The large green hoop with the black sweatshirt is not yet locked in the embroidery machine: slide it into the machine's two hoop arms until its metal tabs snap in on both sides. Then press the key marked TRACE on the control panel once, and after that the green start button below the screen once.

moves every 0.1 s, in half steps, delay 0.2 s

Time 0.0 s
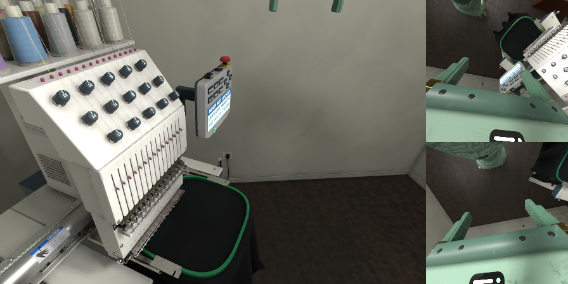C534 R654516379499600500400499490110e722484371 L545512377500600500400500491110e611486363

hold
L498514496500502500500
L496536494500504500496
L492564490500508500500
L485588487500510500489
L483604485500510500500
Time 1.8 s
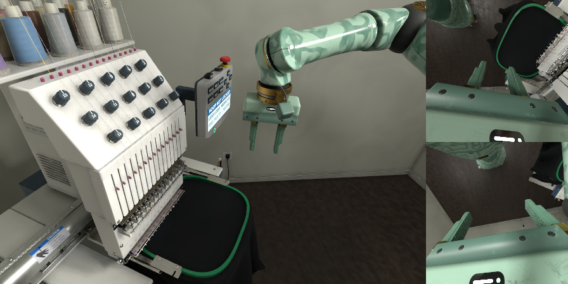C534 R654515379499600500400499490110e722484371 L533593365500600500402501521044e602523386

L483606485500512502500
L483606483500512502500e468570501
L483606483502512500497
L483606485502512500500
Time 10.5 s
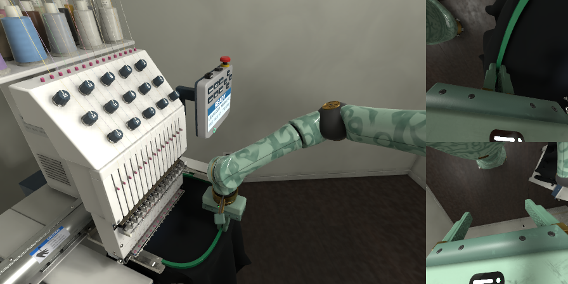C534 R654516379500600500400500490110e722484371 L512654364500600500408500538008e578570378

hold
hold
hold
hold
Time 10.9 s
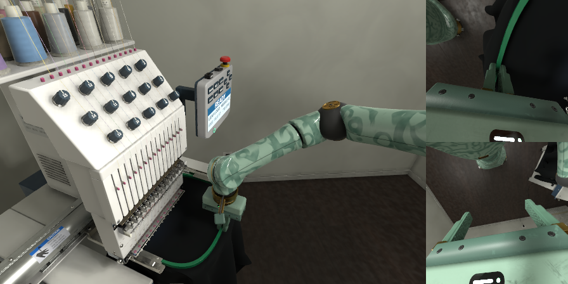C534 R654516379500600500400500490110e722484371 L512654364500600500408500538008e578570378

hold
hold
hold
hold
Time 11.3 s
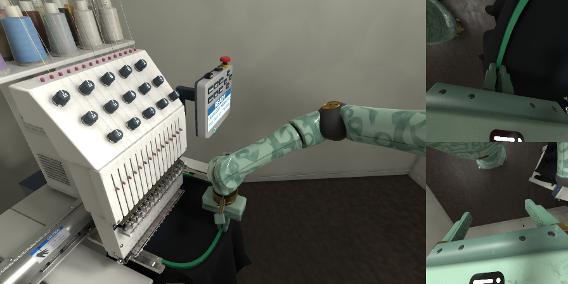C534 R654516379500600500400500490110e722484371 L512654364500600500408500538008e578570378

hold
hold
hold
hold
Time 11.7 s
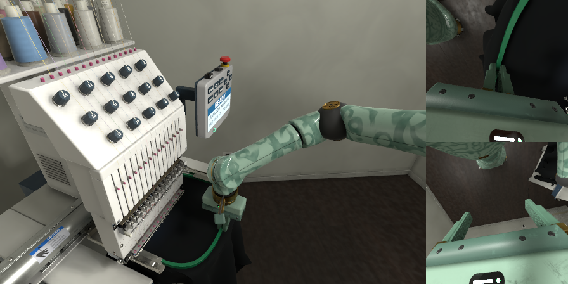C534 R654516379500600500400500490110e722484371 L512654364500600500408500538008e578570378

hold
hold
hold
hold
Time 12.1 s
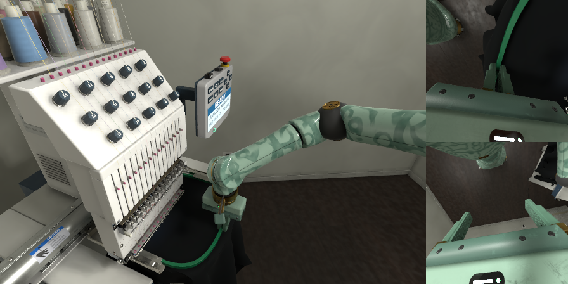C534 R654516379500600500400500490110e722484371 L512654364500600500408500538008e578570378

hold
hold
hold
hold
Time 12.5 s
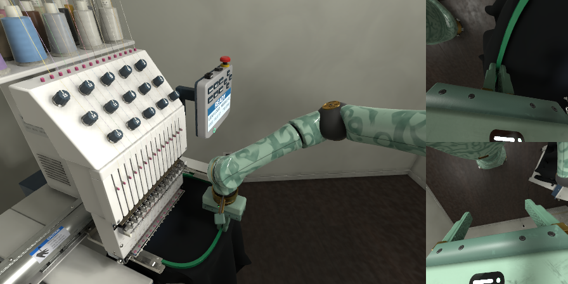C534 R654516379500600500400500490110e722484371 L512654364500600500408500538008e578570378

hold
hold
hold
hold
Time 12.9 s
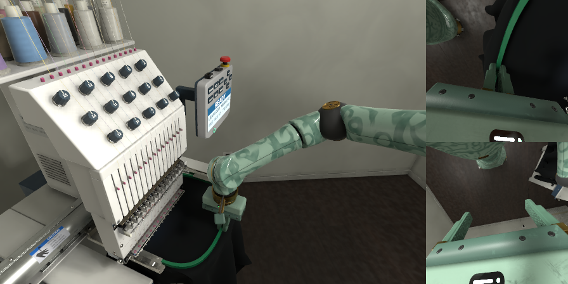C534 R654516379500600500400500490110e722484371 L512654364500600500408500538008e578570378

hold
hold
hold
hold
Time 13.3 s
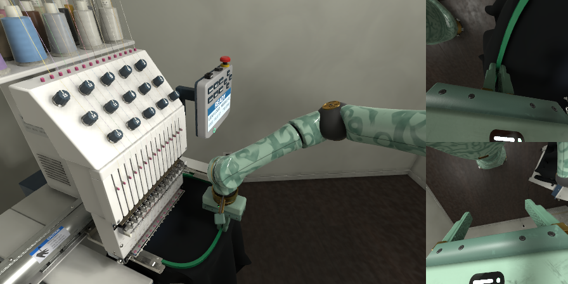C534 R654516379500600500400500490110e722484371 L512654364500600500408500538008e578570378

L504498498500500500519
hold
hold
L502498500
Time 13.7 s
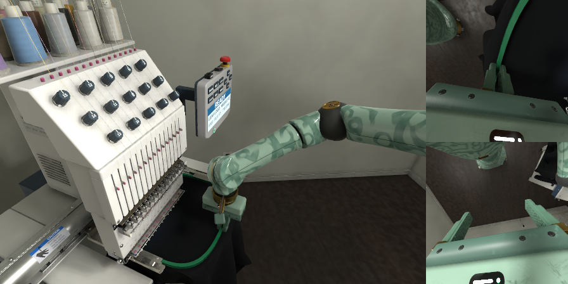C534 R654516379499600500400499490110e722484371 L512654364500600500408499538027e578570378

hold
L500484500502500504500
L498462500504502510496
L498432506509506516500
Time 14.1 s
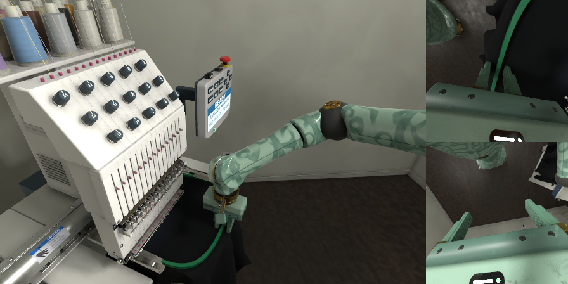C534 R654516379499600500400499490110e722484371 L512653364499600501408498538027e578569379

L501406516513506523494
L507394526517506527500
L513392531517508529495
L516394535515508529500e569438525
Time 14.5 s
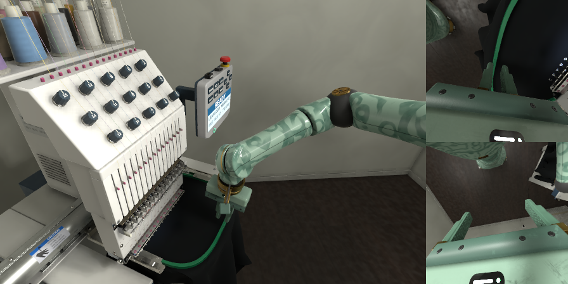C534 R654516379500600500400500490110e722484371 L512638366486599508410483541017e587558385

L518392541515508529496e571438519
L516394543517508527500
L514394543517508527495
L510392546517506529500
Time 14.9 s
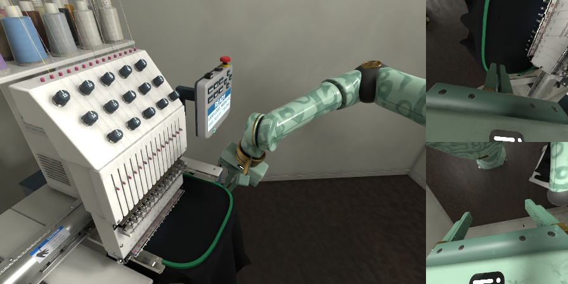C534 R654516379500600500400500490110e722484371 L516612375464590523420457542005e602545390

L504392548517506529500e562462501
L498392550517508529500e548466496
L490392551515508529500e538472494
L484392553515508529500e532476495
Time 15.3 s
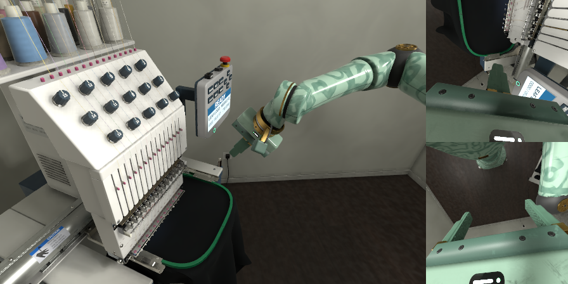C534 R654516379499600500400499490110e722484371 L517589385447577535434436539000e614537390

L482392553517508529500e524482495
L484408545515506525500e516484495
L487432533511504518500e508494498
L493460518507504512500e506498500
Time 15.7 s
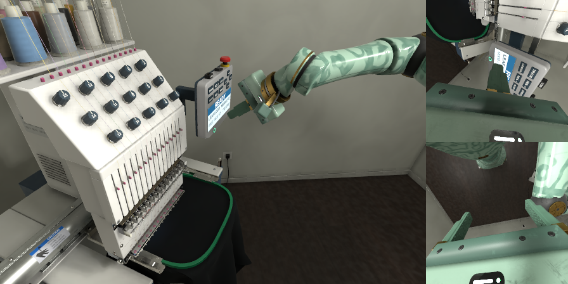C534 R654516379499600500400499490110e722484371 L514569395436562545449422535000e620533389

L496486508
L498496500
L500500498
hold
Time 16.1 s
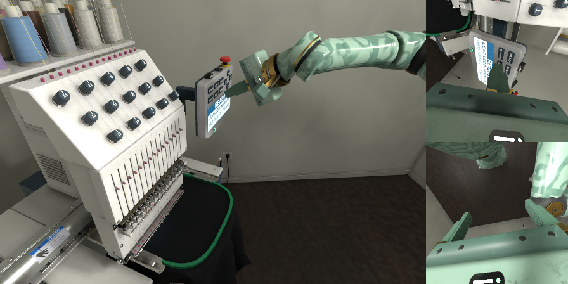C534 R654516379499600500400499490110e722483371 L512562398433556549455417533000e620532388

L490498504
L472498511
L463498514
L465498514
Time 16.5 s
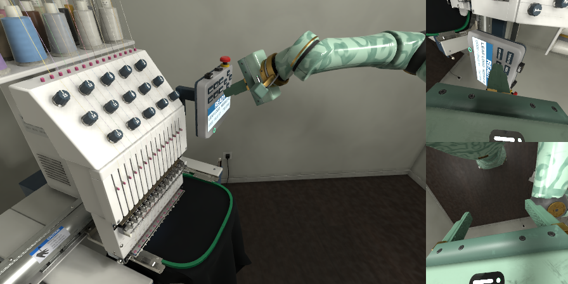C534 R654516379499600500400499490110e722483371 L510562399433556549455417533000e618532389

L472500511
L480500507
L486498507
L486498507
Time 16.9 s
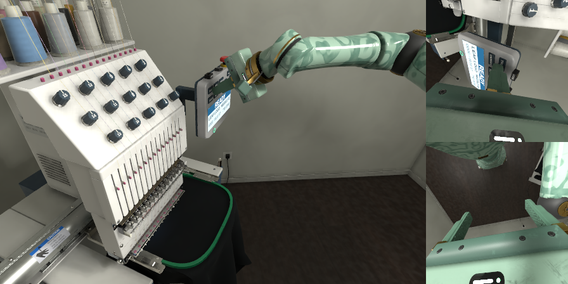C534 R654516379499600500400499490110e722483371 L504562402433556549455417533000e612533389

L484498507
hold
hold
hold
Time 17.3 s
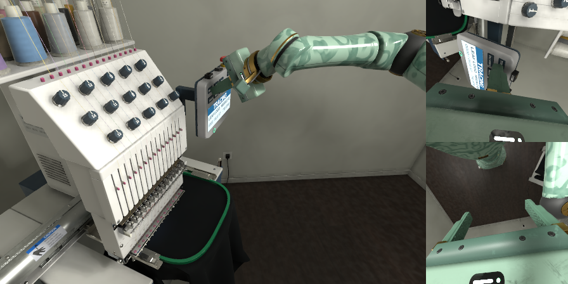C534 R655515379499600500400499490110e722483371 L503562402433557548454418533000e611533389

hold
L500498500
L516502493
L534520490e538512500
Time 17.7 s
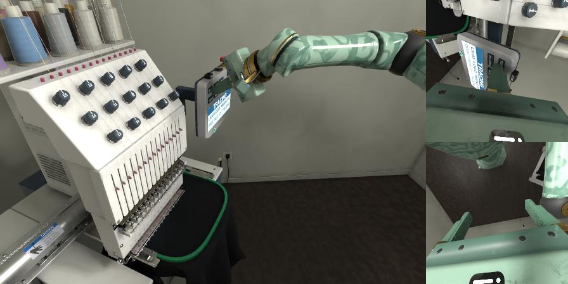C534 R654515379499600500400499490110e722483371 L504562402433557548454418533000e611533389

L544542492e538524500
L534560500
L514574509
R496500500 L503580516
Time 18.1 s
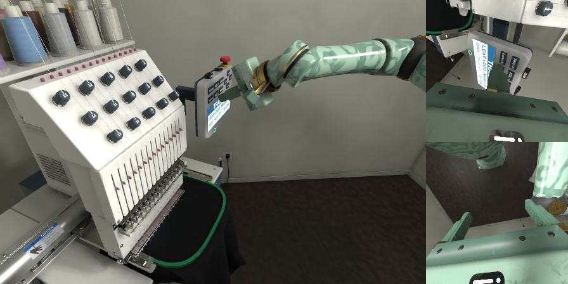C534 R654515379499600500400499490110e722484371 L511572401433556549455417533000e618538389

L501580518
L503578516e502554496
R504498498 L505576514e504548496
L505560512
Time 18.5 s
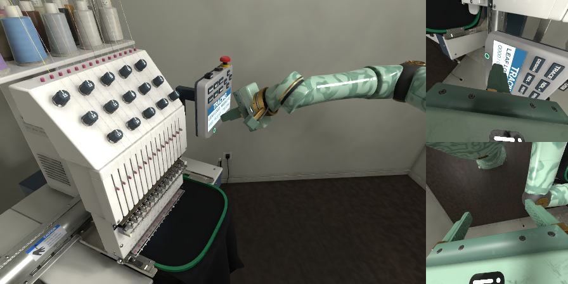C534 R653516379500600500400500490110e722484371 L511587405433556549455417533000e620552389

L502542508
L502520504
hold
hold
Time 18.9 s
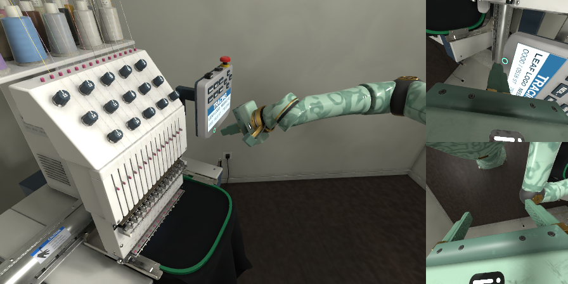C534 R654515379499600500400499490110e722484371 L511597407433556549455417533000e620558388

hold
L500498500
hold
hold
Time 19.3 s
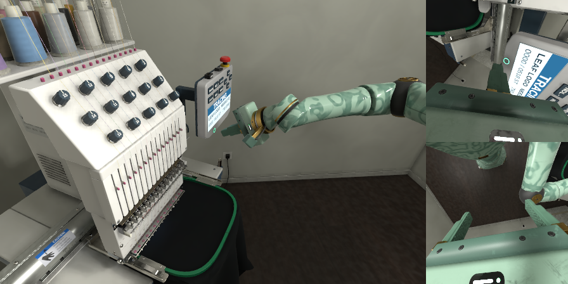C534 R654515379499600500400499490110e722484371 L511597407433556549455417533000e620558388

hold
hold
hold
hold
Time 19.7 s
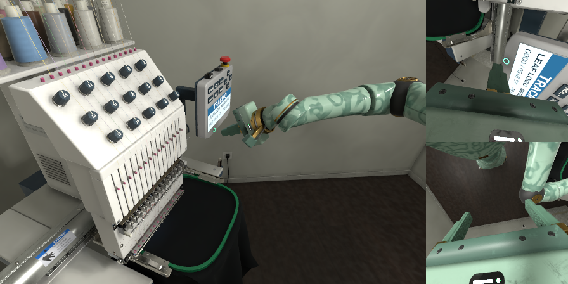C534 R654515379499600500400499490110e722484371 L511597407433556549455417533000e620558388

hold
hold
hold
hold
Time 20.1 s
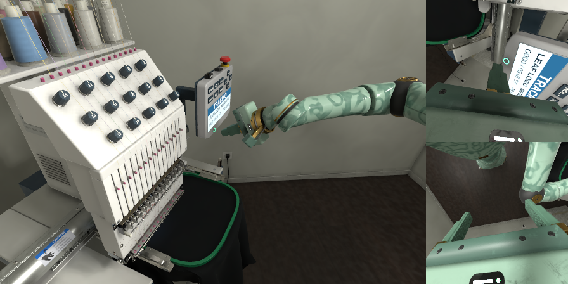C534 R654515379499600500400499490110e722484371 L511597407433556549455417533000e620558388

hold
hold
hold
hold
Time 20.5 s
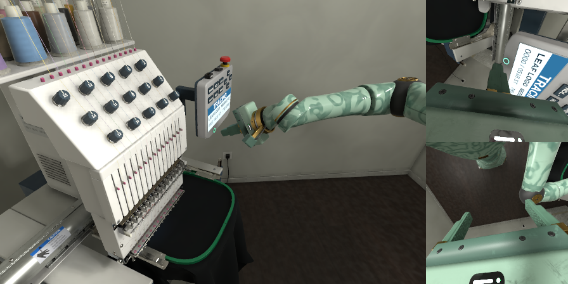C534 R654515379499600500400499490110e722484371 L511597407433556549455417533000e620558388

hold
hold
hold
hold
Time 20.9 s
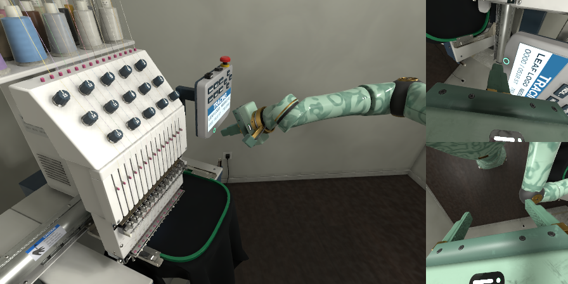C534 R654515379499600500400499490110e722484371 L511597407433556549455417533000e620558388

hold
hold
hold
hold
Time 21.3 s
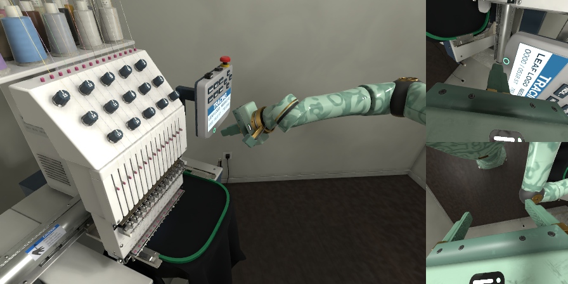C534 R654515379499600500400499490110e722484371 L511597407433556549455417533000e620558388

hold
hold
hold
hold
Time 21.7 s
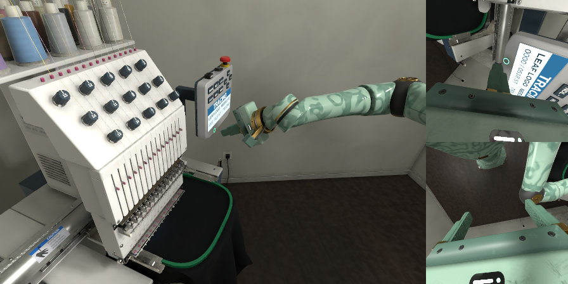C534 R654515379499600500400499490110e722484371 L511597407433556549455417533000e620558388

hold
hold
L484500505
L472500511
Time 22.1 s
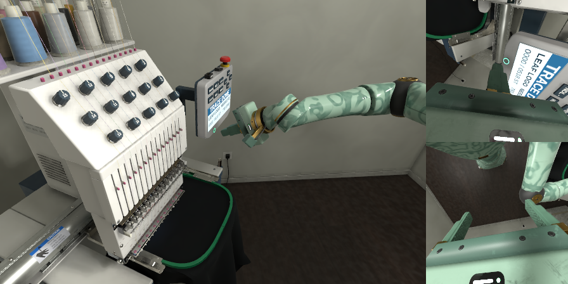C534 R654515379499600500400499490110e722484371 L511597407433556549455417533000e620558388

L474500509
L484498507
L490498504
L490498504
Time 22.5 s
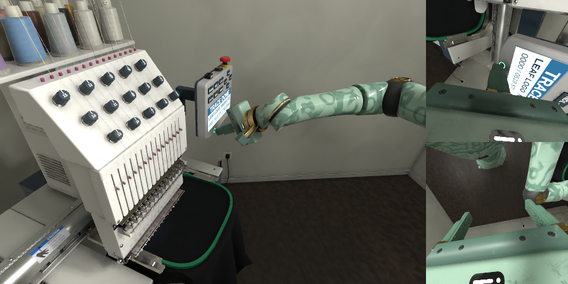C534 R654515379499600500400499490110e722484371 L506597409433556548455417533000e616558389

hold
L492498504
hold
hold
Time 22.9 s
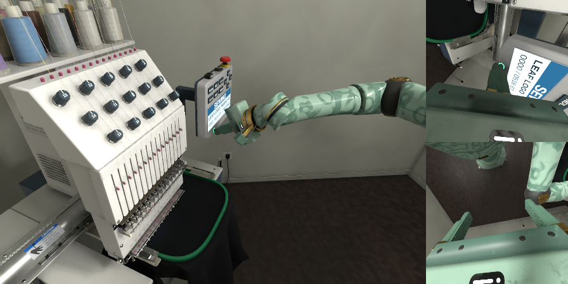C534 R654515379499600500400499490110e722484371 L506597409433556548455417533000e615558389

hold
hold
L514498495
L537498484502500500540
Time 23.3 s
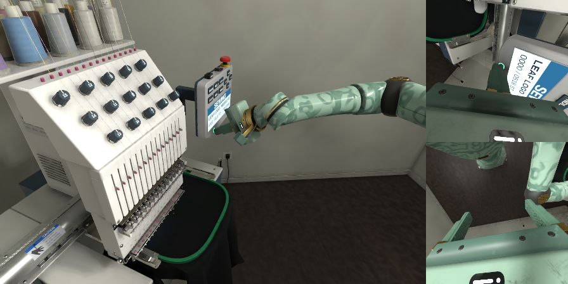C534 R654515379499600500400499490110e722484371 L506597409433556548455417533000e615558389

L565498473502500500540e562496493
L578496464500500502540e572482491
L569496467500500502540e548416500
L553500476500500500540e522386503
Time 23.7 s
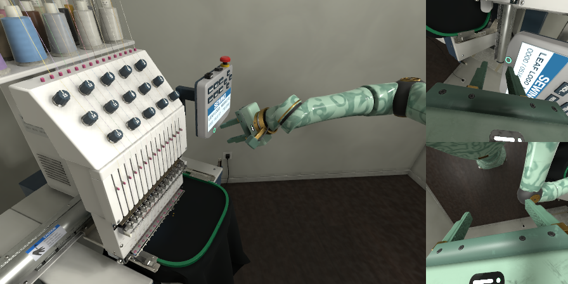C534 R654515379500600500400499490110e722484371 L520597403432555549455417533063e626557388

R496500500 L532502489500500498532e508424500
Le500474498
hold
hold
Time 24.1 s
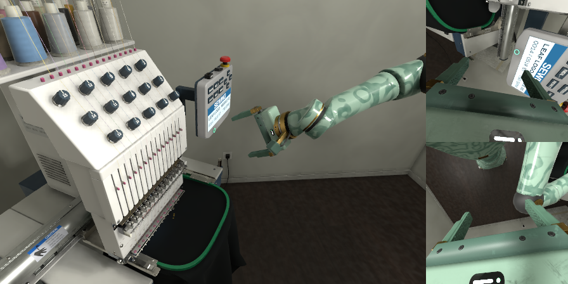C534 R654515379500600500400500490110e722483371 L525597401433555549455417532110e629542388

hold
hold
hold
hold
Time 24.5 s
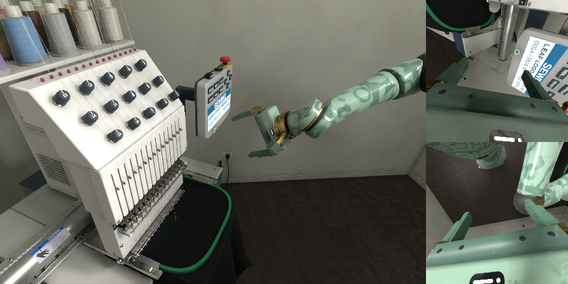C534 R654516379499600500400499490110e722483372 L525597401433556549455417532110e629542388

hold
hold
hold
hold
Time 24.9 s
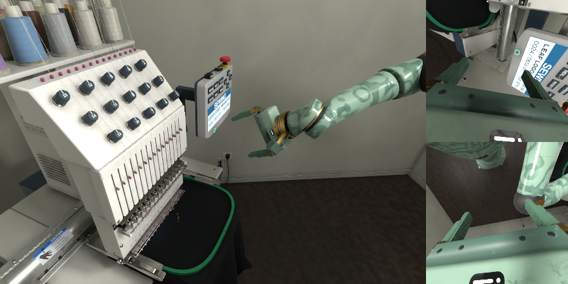C534 R654515379499600500400499490110e722483372 L525597401433556549455417532110e629542388

hold
hold
hold
hold
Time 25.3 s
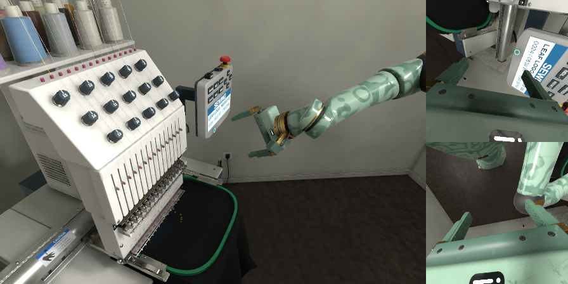C534 R654515379499600500400499490110e722483372 L525597401433556549455417532110e629542388

hold
hold
hold
hold
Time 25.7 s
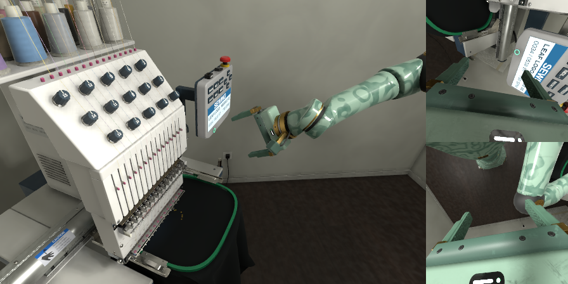C534 R654515379499600500400499490110e722483372 L525597401433556549455417532110e629542388

hold
hold
hold
hold
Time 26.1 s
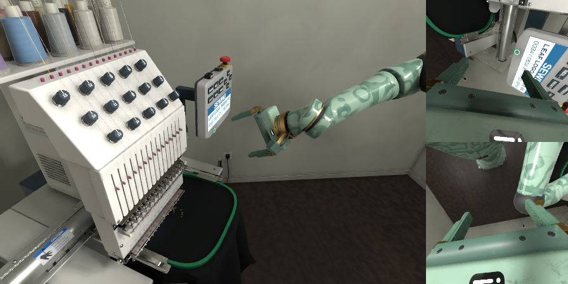C534 R654515379499600500400499490110e722483372 L525597401433556549455417532110e629542388

hold
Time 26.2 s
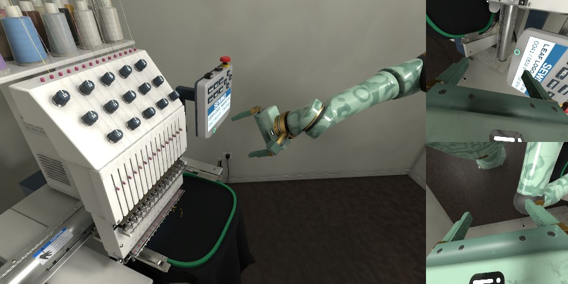C534 R654515379499600500400499490110e722483372 L525597401433556549455417532110e629542388

hold
hold
hold
hold
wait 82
done
